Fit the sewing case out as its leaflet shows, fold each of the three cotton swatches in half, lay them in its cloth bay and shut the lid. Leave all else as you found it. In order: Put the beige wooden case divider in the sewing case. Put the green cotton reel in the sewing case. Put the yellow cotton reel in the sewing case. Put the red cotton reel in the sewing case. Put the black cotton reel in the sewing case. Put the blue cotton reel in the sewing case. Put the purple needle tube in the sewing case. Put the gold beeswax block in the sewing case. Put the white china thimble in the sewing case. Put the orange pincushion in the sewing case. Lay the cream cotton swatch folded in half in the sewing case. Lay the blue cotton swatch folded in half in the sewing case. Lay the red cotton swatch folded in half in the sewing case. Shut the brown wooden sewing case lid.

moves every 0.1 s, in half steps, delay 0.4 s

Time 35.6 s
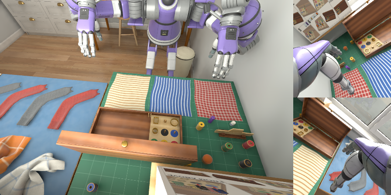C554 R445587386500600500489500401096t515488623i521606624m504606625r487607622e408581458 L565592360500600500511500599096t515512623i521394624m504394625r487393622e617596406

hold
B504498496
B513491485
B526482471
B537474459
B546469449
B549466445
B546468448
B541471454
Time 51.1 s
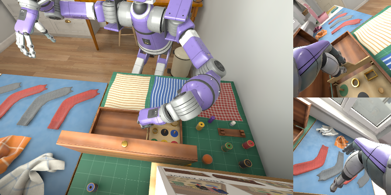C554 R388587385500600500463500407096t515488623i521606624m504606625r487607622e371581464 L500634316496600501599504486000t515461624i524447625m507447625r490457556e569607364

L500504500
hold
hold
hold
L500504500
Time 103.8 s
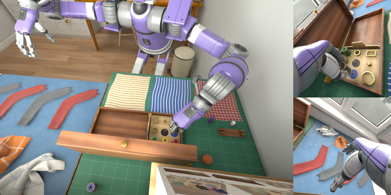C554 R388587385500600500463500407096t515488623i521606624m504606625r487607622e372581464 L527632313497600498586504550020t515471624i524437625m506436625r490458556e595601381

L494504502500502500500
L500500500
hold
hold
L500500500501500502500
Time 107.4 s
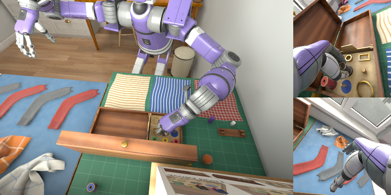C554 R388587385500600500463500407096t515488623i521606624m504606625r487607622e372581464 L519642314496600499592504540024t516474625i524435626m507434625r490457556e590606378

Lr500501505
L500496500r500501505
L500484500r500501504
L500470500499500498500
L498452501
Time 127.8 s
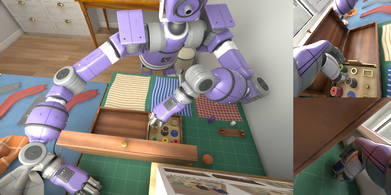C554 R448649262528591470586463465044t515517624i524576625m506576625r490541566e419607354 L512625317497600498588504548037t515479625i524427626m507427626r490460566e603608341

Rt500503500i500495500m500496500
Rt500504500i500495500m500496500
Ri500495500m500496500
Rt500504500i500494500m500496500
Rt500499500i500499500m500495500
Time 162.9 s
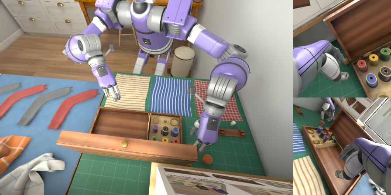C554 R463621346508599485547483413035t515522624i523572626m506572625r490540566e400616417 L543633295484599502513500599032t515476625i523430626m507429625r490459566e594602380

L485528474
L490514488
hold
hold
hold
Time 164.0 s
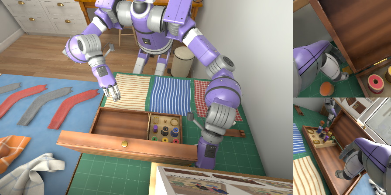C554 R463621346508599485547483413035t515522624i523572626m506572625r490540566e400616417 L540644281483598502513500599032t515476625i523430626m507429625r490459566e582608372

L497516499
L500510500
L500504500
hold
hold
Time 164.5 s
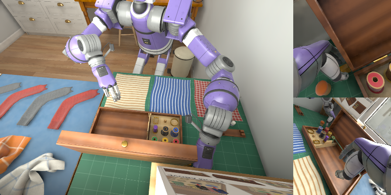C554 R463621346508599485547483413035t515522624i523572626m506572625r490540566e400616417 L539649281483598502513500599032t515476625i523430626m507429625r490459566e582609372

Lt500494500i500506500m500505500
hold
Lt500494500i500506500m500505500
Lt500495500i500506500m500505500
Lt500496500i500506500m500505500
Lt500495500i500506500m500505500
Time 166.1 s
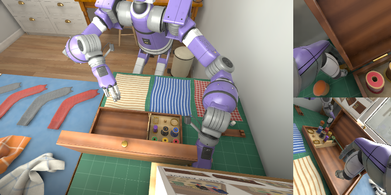C554 R463621346508599485547483413035t515522624i523572626m506572625r490540566e400616417 L539650281483598502513500599011t514467624i524442626m506440625r490459563e582609372

Lr500499497
L503490501
L507468500
L515448512500504500500r500499498
L522434534500510500500
L524440556500518500500
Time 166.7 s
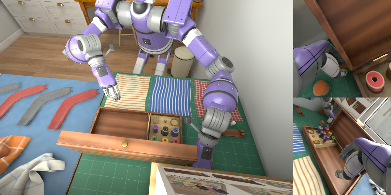C554 R463621346508599485547483413035t515522624i523572626m506572625r490540566e400616417 L539650281483598502513500599011t514467624i525442626m507440625r490459559e582609372

L520458568500528500500
L513474568500534500500
L506484561502534499500
L501490554503536501500
L501494549501536502500
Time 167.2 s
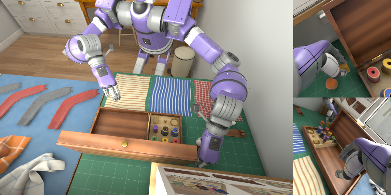C554 R463621346508599485547483413035t515522624i523572626m506572625r490540566e400616417 L544636290483599503522501598011t514467624i525442626m507440625r490457556e592603379

L499496543501536502500t503482494i497510496r500499499
L497496540500536500500
L495496537502536499500
L493498533503536501500
L491498530501536502500
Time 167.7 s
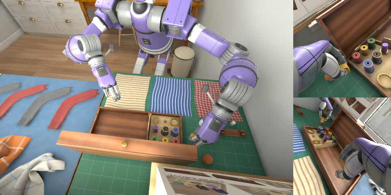C554 R463621346508599485547483413035t515522624i523572626m506572625r490540566e400616417 L545633305485599508551501586011t514467624i525442626m507440625r490457556e599599386

L490500528501536502500
L485502529502534499500
L478502529502534499500e491504489
L470502527500534500500e486508485
L466504524500534500500e481514481
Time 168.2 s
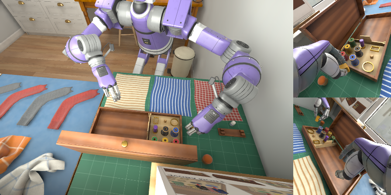C554 R463621346508599485547483413035t515522624i523572626m506572625r490540566e400616417 L543632314488599512576501565011t514467624i523442626m507440625r490457555e600599386

L460506523500536500500e476518477
L456506524500536500500e473516472
L452504522502536499500e467516471
L448506519503534501500
L442506516501534502500
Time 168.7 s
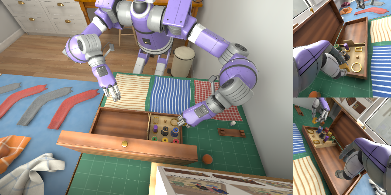C554 R463621346508599485547483413035t515522624i523572626m506572625r490540566e400616417 L537633321494599515592500538011t514467624i523442626m507440625r490457555e596602383

L436510515500536500500
L430512514500534500500
L427516512500530500500
L442522509500520500500
L466528506500510500500
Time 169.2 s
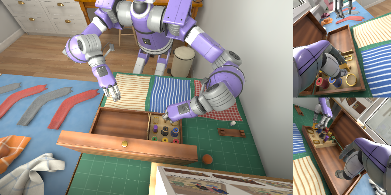C554 R463621346508599485547483413035t515522624i523572626m506572625r490540566e400616417 L523634326498598517600500507011t514467624i523442626m507440625r490457555e586607374

L486526504
L496514500
hold
hold
hold
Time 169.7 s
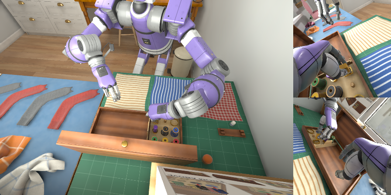C554 R463621346508599485547483413035t515522624i523572626m506572625r490540566e400616417 L509640328502598517599500488011t514467624i523442626m507440625r490457555e576611369

L502500499501490502500
L503502501502484503500
L503504501501488502500
L500506500
L500508500
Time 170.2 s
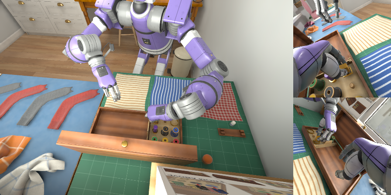C554 R463621346508599485547483413035t515522624i523572626m506572625r490540566e400616417 L509641328501598518600501490011t514467624i523442626m507440625r490457555e576611370

L500508500
L500508500
L500506500
L500504500
hold
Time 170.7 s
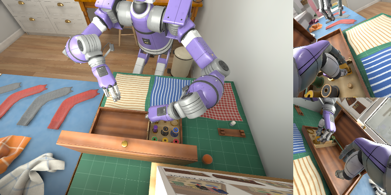C554 R463621346508599485547483413035t515522624i523572626m506572625r490540566e400616417 L509642328499598518600502496011t514467624i523442626m507440625r490457555e578612371

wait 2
L500502500
L500504500
L500506500
L500506500
L500504500
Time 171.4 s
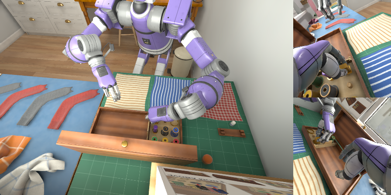C554 R463621346508599485547483413035t515522624i523572626m506572625r490540566e400616417 L509643328499598518600502496011t514467624i523442626m507440625r490457555e578613371

L500502500
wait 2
L500502500t502491497i499505498m499504498
Lt500501500i500501500m500501500
Li500499500m500499500
Lt500501500i500498500m500498500
Lt500501500i500498500m500497500
Lt500502500i500497500m500497500
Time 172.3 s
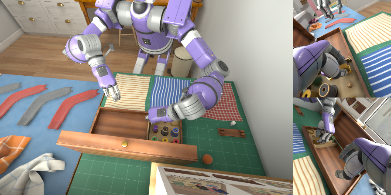C554 R463621346508599485547483413035t515522624i523572626m506572625r490540566e400616417 L509644328499598518600502496013t514468624i524441626m506440625r490457555e578613371

Lt500503500i500497500
Lt500502500i500496500r500501503
Lt501501500m500499500r500503506
Lr500502507
Lr500502506
Lr500501505
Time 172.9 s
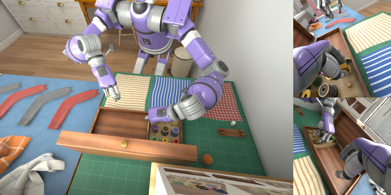C554 R463621346508599485547483413035t515522624i523572626m506572625r490540566e400616417 L509645328499598518600502496020t514471624i524437626m507436625r490457555e578613371

hold
hold
L500480500t500505500i500495500m500495500
L504458500500498500500
L519448500499490498500t500504500
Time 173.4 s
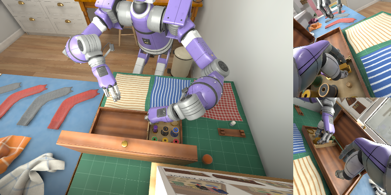C554 R463621346508599485547483413035t515522624i523572626m506572625r490540566e400616417 L509645328499598518600502496021t515472624i524435626m507435625r490460565e578613371

L533450500497480499500e541468516
L546464501497472499500e555472529
L550480501496468498500e557476537
L552492500496466498500
L554494499494466499500
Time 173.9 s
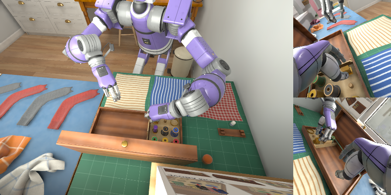C554 R463621346508599485547483413035t515522624i523572626m506572625r490540566e400616417 L512636328499598517600501500031t515476624i524430626m507430625r490460566e582609372

L552496500494466499500
L552498500496466498500
L550500501496466498500
L549500502496468498500
L549500502496468498500
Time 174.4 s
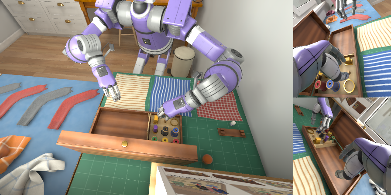C554 R463621346508599485547483413035t515522624i523572626m506572625r490540566e400616417 L525632328496599512596500529031t515476624i524430626m507430625r490460566e597602383

L549502502496468498500
L550502501496466498500
L550502501496466498500
L549504502497466499500
L552504502496466498500
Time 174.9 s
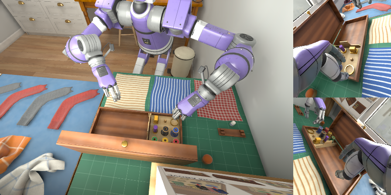C554 R463621346508599485547483413035t515522624i523572626m506572625r490540566e400616417 L538632328495600507582500557031t515476624i524430626m507430625r490460566e607589396

L553504501496466498500
L555504500496466498500
L557504499497466499500e502466529
L558504498499466498500
L561506499498466497500
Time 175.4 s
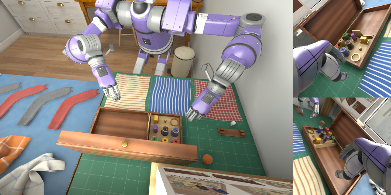C554 R463621346508599485547483413035t515522624i523572626m506572625r490540566e400616417 L551633328495600502561501579031t515476624i524430626m507430625r490460566e611574407

L559508500498466497500
L562506500498466497500
L564508499499466498500
L567510497498466497500
L570512498498466497500
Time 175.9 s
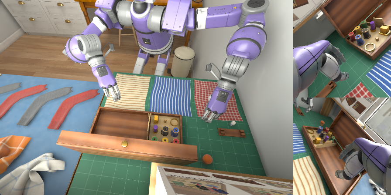C554 R463621346508599485547483413035t515522624i523572626m506572625r490540566e400616417 L567634328497600499534502594031t515476624i524430626m507430625r490460566e611565414

L577514498498466497500
L583520496499468498500
L578528495499474498500
L568532494499482498500
L551532493502490499500
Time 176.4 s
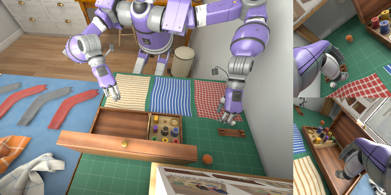C554 R463621346508599485547483413035t515522624i523572626m506572625r490540566e400616417 L584637328499600497503503600031t515476624i524430626m507430625r490460566e611560418

L534528494502494499500
L516518499
hold
L500498500
hold
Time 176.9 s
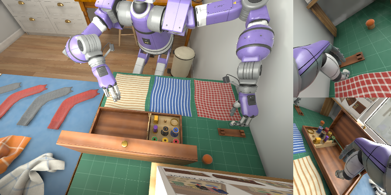C554 R463621346508599485547483413035t515522624i523572626m506572625r490540566e400616417 L602644326500600497486503599031t515476624i524430626m507430625r490460566e611562417

hold
L500506500
L500514500
L501522497
L501526497
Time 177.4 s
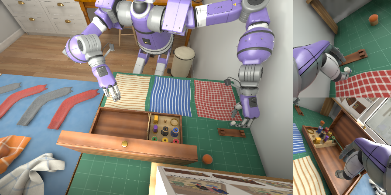C554 R463621346508599485547483413035t515522624i523572626m506572625r490540566e400616417 L603646326501600497485503599031t515476624i524430626m507430625r490460566e611563417

L500522500
L500514500
L500506500
hold
hold
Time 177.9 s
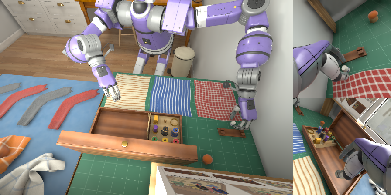C554 R463621346508599485547483413035t515522624i523572626m506572625r490540566e400616417 L603651326501600497485503599031t515476624i524430626m507430625r490460566e612565415

hold
Lt500495500i500506500m500505500
hold
Lt500495500i500506500m500505500
Lt500496500i500507500m500505500
Lt500496500i500506500m500505500
Lt500496500i500507499m500505500
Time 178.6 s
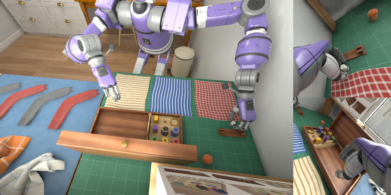C554 R463621346508599485547483413035t515522624i523572626m506572625r490540566e400616417 L603651326501600497485503599024t515473624i524434626m507434625r490460566e612566415

Lt500496500i500507499m500505500
Lt500501500i500502500m500505500
Lt500498499m500501499
Lt501491497i499503498m499502498r500500499
Lt502485496i499506498m499503498r500500497
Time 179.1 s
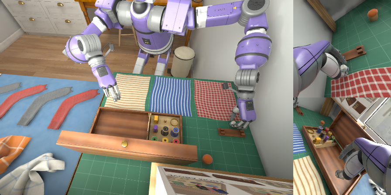C554 R463621346508599485547483413035t515522624i523572626m506572625r490540566e400616417 L603651326501600497485503599012t515469625i524442626m507440626r490460566e612566415

Lt501488497i499505498
Li498506498r500500497
Lt501492498m500505498r500500497
hold
Lr500500497
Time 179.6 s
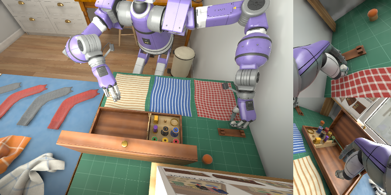C554 R463621346508599485547483413035t515522624i523572626m506572625r490540566e400616417 L603651326501600497485503599010t515466624i525442626m506441625r490460563e612566415

hold
L497490499m500504498r500499497
L492470498
L473456499500504500500
L444454503500508500500r500499499
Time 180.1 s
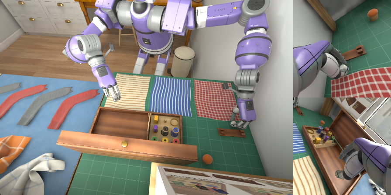C554 R463621346508599485547483413035t515522624i523572626m506572625r490540566e400616417 L603651326501600497485503599010t515467624i524442626m506442625r490460559e612566415

L423462502500514500500e501496509
L412472504500518500500e503508501
L410482504500522500500t501489497i499507498r499499499
L408486505500526500500t501490498i499506498
L408490505501530502500t501490497i499507498r500499499
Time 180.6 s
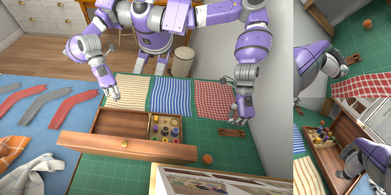C554 R463621346508599485547483413035t515522624i523572626m506572625r490540566e400616417 L592642326501600497490504599010t515467624i524442626m506442625r490458557e611563417

L414490503501530502500
L420490502500532500500
L425492501500534500500t502489496
L435494499498534501500t502489497
L437494498499534503500
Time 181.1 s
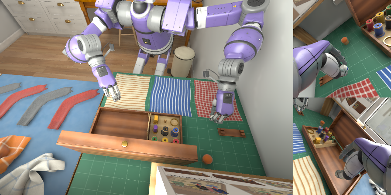C554 R463621346508599485547483413035t515522624i523572626m506572625r490540566e400616417 L569638327500600497514503599010t514467624i524443626m506442625r490457555e611567413

L441494498501532502500i498507497
L441496498500532500500
L437498498500534500500
L432500501501534502500
L432500501501534502500
